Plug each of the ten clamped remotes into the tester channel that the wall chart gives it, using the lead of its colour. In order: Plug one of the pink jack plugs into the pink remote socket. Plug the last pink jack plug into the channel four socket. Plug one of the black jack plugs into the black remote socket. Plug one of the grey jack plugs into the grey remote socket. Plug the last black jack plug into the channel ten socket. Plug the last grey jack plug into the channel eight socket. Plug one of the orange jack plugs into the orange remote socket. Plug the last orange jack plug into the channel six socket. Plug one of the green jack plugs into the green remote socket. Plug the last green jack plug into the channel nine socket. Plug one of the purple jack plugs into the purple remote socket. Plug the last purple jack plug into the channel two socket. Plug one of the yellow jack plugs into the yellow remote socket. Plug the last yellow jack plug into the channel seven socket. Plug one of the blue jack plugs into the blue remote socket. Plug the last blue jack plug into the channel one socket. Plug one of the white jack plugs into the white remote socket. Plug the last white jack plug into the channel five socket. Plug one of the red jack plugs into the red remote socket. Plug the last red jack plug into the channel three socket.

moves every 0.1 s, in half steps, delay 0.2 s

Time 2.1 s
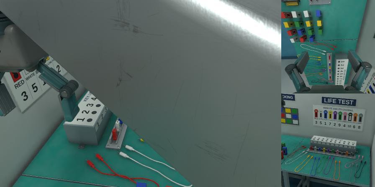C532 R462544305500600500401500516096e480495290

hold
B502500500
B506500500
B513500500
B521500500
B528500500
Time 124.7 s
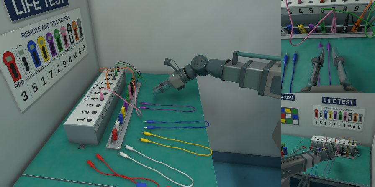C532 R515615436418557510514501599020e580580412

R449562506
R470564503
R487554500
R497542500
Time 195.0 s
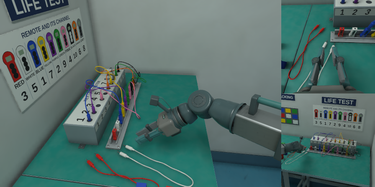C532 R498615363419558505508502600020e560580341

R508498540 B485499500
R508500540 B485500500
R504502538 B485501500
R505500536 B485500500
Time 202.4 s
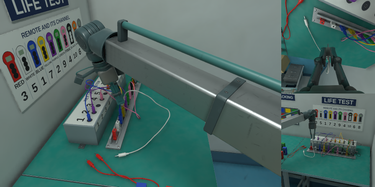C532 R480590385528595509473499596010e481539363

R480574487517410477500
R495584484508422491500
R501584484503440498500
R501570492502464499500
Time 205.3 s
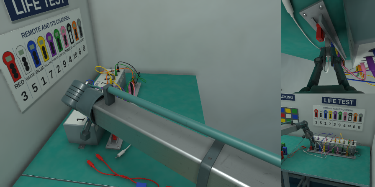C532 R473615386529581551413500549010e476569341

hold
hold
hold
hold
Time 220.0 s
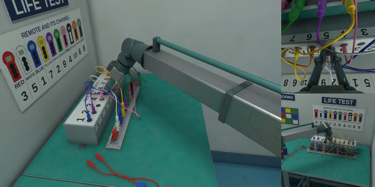C532 R462605426444582515475501403010e508559397

R502526499
hold
hold
R502510499
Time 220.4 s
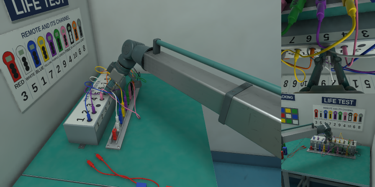C532 R462606426444581515475501403010e508561397

R502502499499498496510
R502500499
hold
R500496500499500498500
R500494500
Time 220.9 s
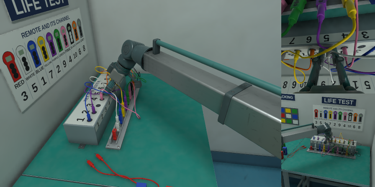C532 R462606426445582514476501403020e508561397

R507476500
R516448495
R520412490500506497500
R517390479498516494500
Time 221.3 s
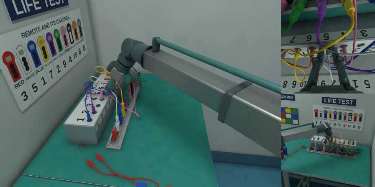C532 R462604426445582514476500403020e508559397

R511398451494540482500
R506420425488566471500
R501454406480586465500
R499476400476596463500
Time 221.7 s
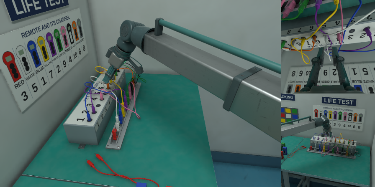C532 R465588421452586519464500407020e508544393

R500492404470600465500
R500496412466602468500
R502498418461602475500
R503500422458602482500
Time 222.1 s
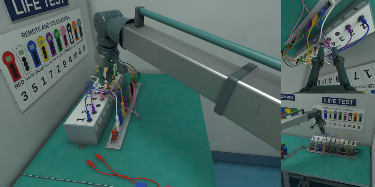C532 R465583405482596523421500438020e494534375

R504500424456600488500
R504500426455600494500
R507502430453600501500
R509504430453602508500
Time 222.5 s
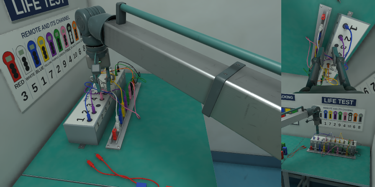C532 R466583392500600505400501491020e483531372

R511506429457602516500
R512510427459602522500
R511514426462600526500
R514522426466600531500
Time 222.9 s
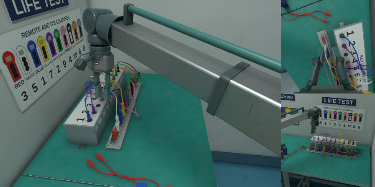C532 R467584381491598481412501547020e487532374

R515532428472600536500
R514542429478602540500
R513554432484602545500
R513566437490600546500
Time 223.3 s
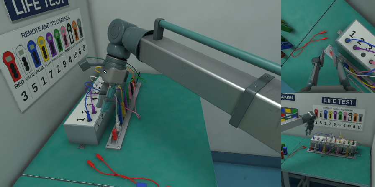C532 R469588369461589477451501587020e505539365

R512578443498598547500
R510586450504596545500
R507586457509586538500
R506580465510572533500
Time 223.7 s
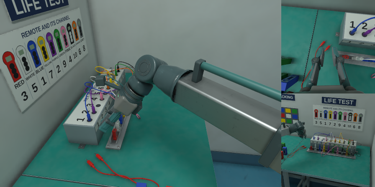C532 R471599358434575503506500600020e524555341

R504562472511552524500
R503548480509536516500
R500528487506520508500
hold
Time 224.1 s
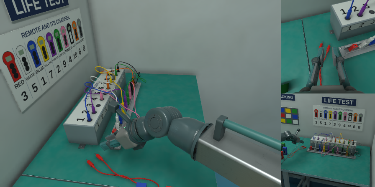C532 R472611353429561534544500590020e531574317

hold
hold
R500500500500500500500
hold
R489506506
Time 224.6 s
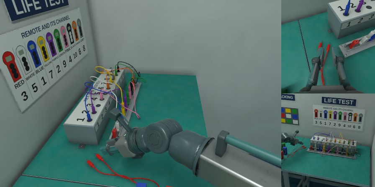C532 R472614351430559540549500587020e530579312

R474514515
R455530524501500502500
R446550529
R454564525
R471568517501502502500
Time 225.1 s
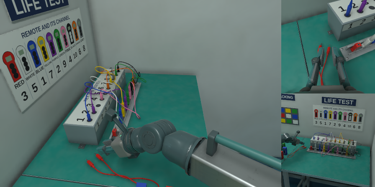C532 R468617354429558540549500587020e527581314

R486560508
R497548502
R500534500
hold
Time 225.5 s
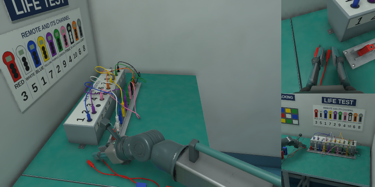C532 R463627357429558541550500587020e521590317

hold
hold
hold
R500500500500500500480
hold
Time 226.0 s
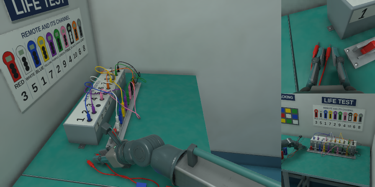C532 R463630357429557541550500587020e521594317

hold
hold
hold
hold
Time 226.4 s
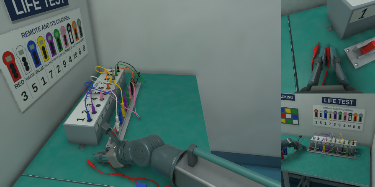C532 R463630357429557541550500587011e521594317

R500490500499500498500
R503470500495500494500
R504450502488498481500
R504432505478498464500
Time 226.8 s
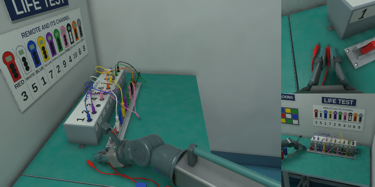C532 R463630357429558541550500587010e521594317

R504424509470494445500
R505420516462486428500
R506420521462474418500
R507424525463462415500
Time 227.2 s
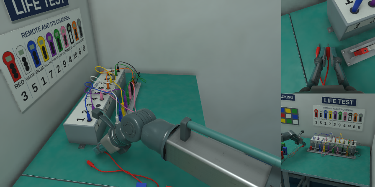C532 R463619357443576531548500588010e516578321

R506434528469452413500
R504444532474446414500
R504456535482442413500
R504466538488438416500
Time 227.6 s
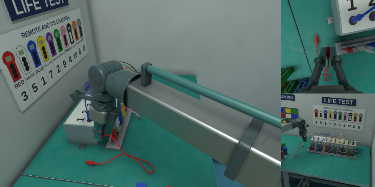C532 R465608361481598507528499596010e497555339

R505476536497434417500
R508486537504432419500
R514494537511428429500
R523500540515422443500
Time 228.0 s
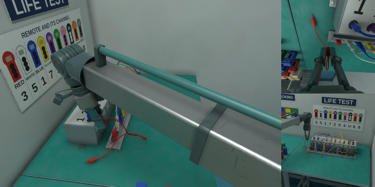C532 R466602368527596503493499600010e472549350

R528512539512426463500
R523532530508436481500
R516546521504454492500
R507550510
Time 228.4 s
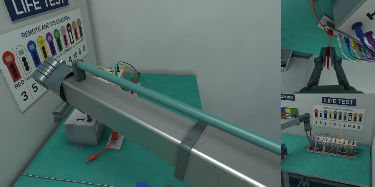C532 R469602374549583526453500588010e461555345

R504538505
R501524502
hold
hold
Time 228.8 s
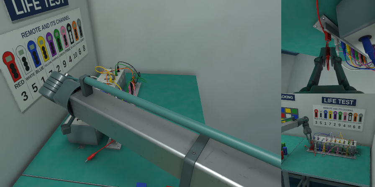C532 R471610376546582534440501580010e464563342

hold
hold
hold
hold
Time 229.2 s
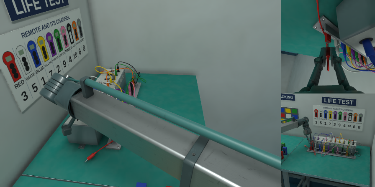C532 R471610376546582534440501580010e464564342

hold
R500502500
R498506501
R498510501
R498514501
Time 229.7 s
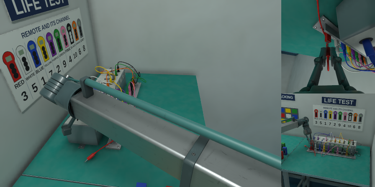C532 R471610376546582534440501580010e464564342

R500514500
R500516500
R500516500
R498518501
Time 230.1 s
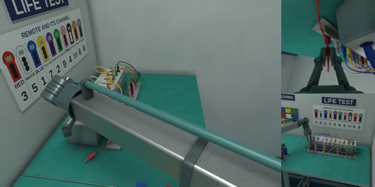C532 R471612376546582534440501580010e464566342

R498518501
R498520501
R498522501
R498526501
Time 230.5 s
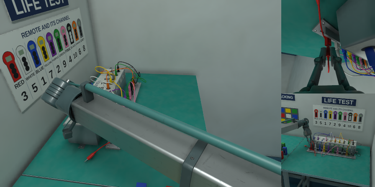C532 R471614376546582534440501580010e464568342

R498526501
hold
hold
R500510500
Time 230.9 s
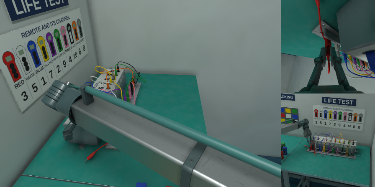C532 R471615376547581534440500580010e464569342

R500502500498498504510
R500500500
hold
R501496502
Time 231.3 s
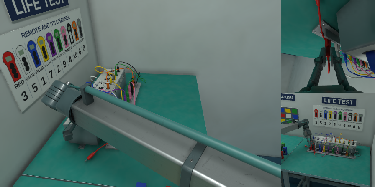C532 R470615376546582534440500580012e464569341

R499496498500500500500
R490482493
R479466483497502502500
R472450476486502518500
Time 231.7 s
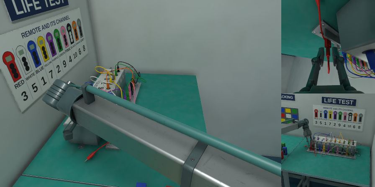C532 R470615376545582534439500580020e465568341

R469448473472502536500
R470462467460502556500
R468484462449502569500
R465508461446504577500
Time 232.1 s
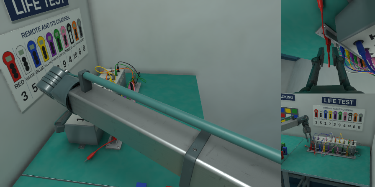C532 R466608372536590526440500580020e464560341

R466526463444504578500
R470532467449504572500
R474536472456502561500
R477532477468502547500
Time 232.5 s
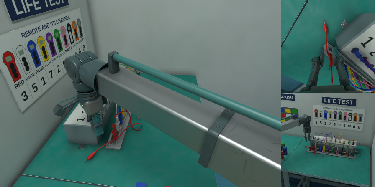C532 R461609366496600497442500581020e479553350

R481528482477502533500
R489518489487502520500
hold
hold
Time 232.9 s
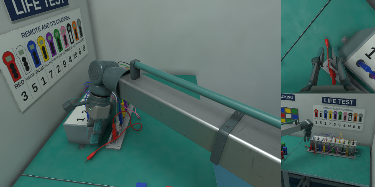C532 R457614362471593480443500582020e491561356

R500500500498500501500
hold
hold
R498512491500500510500
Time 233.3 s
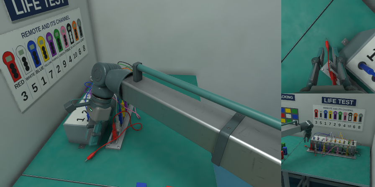C532 R457614362468592478443500582021e493563356

R499526483499500521500
R499544478497500535500
R497552482494502542500
R494554489495502536500
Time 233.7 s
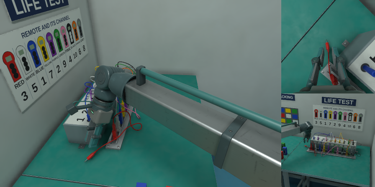C532 R456617360462590478443496582020e495565356

R492550496
R492542499500500510500
R492532499
R494520499
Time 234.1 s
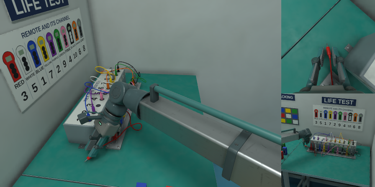C532 R456625359446581476445488583020e503577354

hold
hold
hold
hold
